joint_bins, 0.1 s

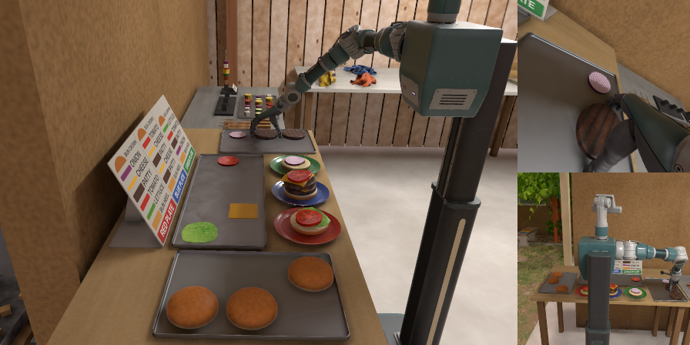R joints 67 77 -114 66 85 -9 26, 469 -610 14, 1 -1 -100, 93 -37 1, 96, tips 15 -20 119, 21 113 120, 4 114 121, -13 114 117, -28 111 97. Torso joints 833. Base. Camera 517 1080 639, -1 -90 -43, -100 0 2

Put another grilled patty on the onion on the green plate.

127 127 128 127 130 128 126 255 128 132 130 128 124 130 128 125 130 128 124 130 128 125 130 128 128 128 128
